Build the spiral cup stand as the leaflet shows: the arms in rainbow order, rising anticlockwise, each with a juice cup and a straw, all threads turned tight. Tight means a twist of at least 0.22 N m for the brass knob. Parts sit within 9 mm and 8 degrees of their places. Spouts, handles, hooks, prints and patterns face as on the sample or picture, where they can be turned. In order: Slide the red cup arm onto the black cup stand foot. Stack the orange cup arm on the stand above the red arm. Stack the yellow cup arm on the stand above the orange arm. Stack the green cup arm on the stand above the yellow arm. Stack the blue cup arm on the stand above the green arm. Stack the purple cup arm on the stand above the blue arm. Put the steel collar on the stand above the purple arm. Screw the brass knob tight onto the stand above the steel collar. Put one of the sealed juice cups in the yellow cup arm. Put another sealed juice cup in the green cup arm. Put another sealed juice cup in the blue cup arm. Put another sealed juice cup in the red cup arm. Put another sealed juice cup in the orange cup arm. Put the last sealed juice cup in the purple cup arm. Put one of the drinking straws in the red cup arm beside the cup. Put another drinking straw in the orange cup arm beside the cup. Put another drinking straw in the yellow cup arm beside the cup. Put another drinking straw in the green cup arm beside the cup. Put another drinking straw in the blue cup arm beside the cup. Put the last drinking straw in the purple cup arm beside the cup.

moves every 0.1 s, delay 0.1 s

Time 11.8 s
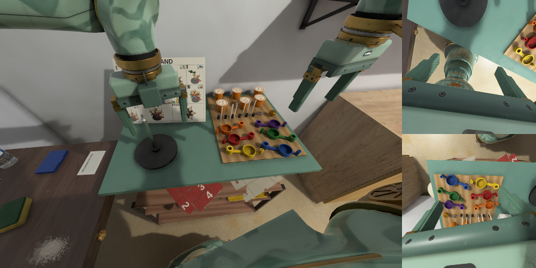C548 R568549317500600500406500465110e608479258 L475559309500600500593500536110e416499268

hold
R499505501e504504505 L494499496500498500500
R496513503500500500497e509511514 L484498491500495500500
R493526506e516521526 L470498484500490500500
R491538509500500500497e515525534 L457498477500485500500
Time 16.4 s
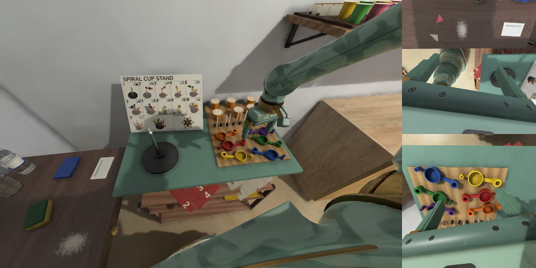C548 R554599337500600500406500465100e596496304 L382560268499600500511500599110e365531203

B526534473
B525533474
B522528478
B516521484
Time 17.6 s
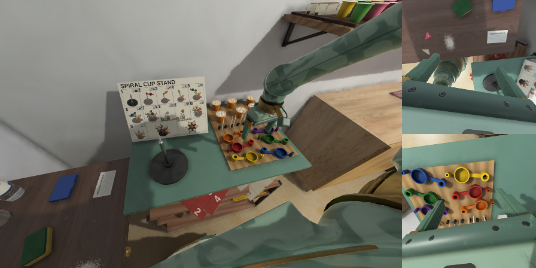C548 R555599337501600500406500465100e597496303 L382561268500600500511500599110e366531203

R497506503e499509507
R492515508e498517514
R487527514e488522523
R483535517e483527528
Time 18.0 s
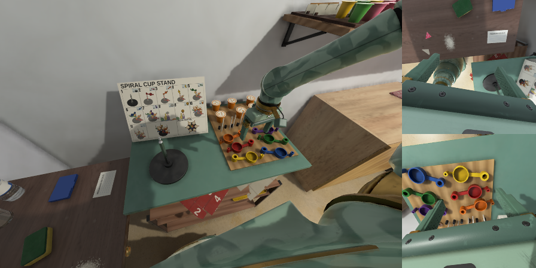C548 R553600338501600500406501465100e596499306 L382561268500600500511500599110e366531203

R482539518e483533528
R484540517500501501500
R487539514
R490535510
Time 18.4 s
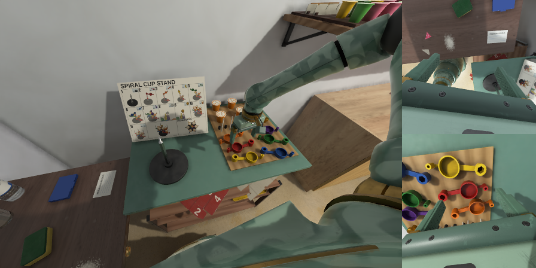C548 R547615345501600499406500465100e589511318 L382561268500600500511500599110e366531203

R494527506
R498519502
R500510501
R500504500
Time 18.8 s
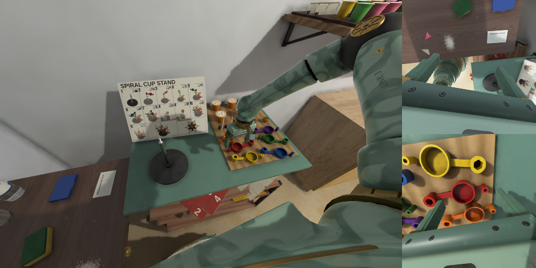C548 R543630348500600499406500466100e582519323 L382561268500600500511500599110e366531203

hold
hold
hold
hold
R500507500
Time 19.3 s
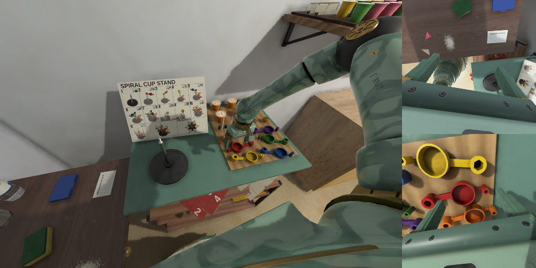C548 R543631348500600499406500466100e582520323 L382561268500600500511500599110e366531203

R500515499
R500518500
R500516500
R500510499501500500500
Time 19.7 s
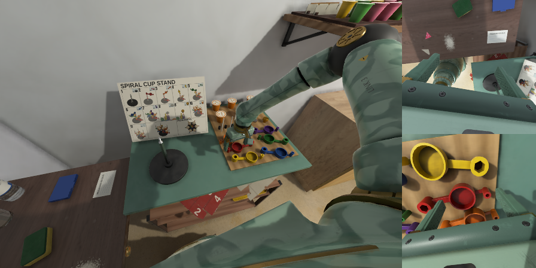C548 R543636348500600499406500466100e580523325 L382561268500600500511500599110e366531203

hold
R500500499
R500499500500500500479
hold
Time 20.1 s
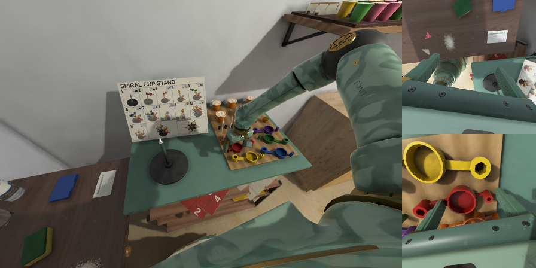C548 R543638348500600500406500466100e579525325 L382561268500600500511500599110e366531203

hold
R500500500
hold
R500500500500500500493
R500500499500500500504
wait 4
R500491500
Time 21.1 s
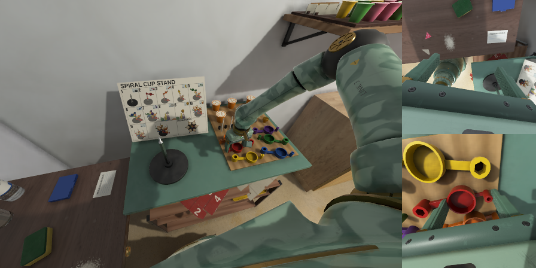C548 R543638348500600500406500466083e579525325 L382561268500600500511500599110e366531203

R501480500
R503467499500497500500
R507458497500493500500
R514453495500485500500
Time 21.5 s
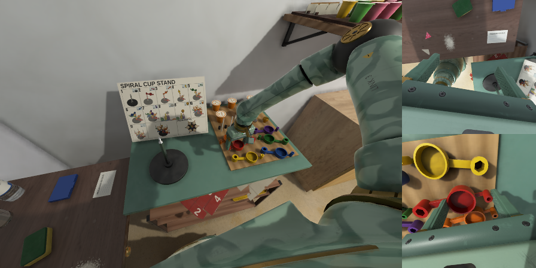C548 R543631348500600500406500465083e582520323 L382561268500600500511500599110e366531203

R521454493499477500500
R524459492499474499500
R523465492499476499500
R518474494500481499500
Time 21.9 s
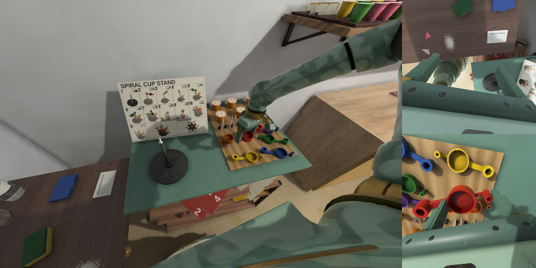C548 R551612346499600500420499440083e596511313 L382561268500600500511500599110e366531203

R512483496500487500500
R506491499
R502497500
R500500500500500499500
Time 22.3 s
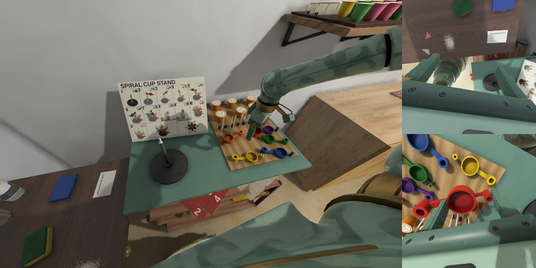C548 R556604344499600500434499425083e604510307 L382561268500600500511500599110e366531203

R500500500
hold
R502499500
R505497500
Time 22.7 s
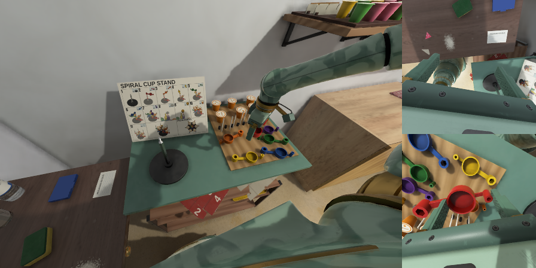C548 R556604344500600500434500425083e604510307 L382561268500600500511500599110e366531203

R508495501500502500500
R512493501500503500500
R517492501500503500500
R520490501500504500500
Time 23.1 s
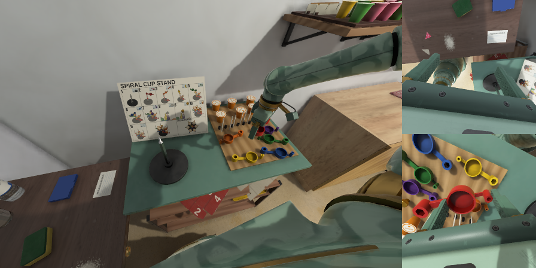C548 R559603345500600500432500427083e607510305 L382561268500600500511500599110e366531203

R523490500500505500500
R525490499500505499500
R525490497500505499500
R524491495500505499500
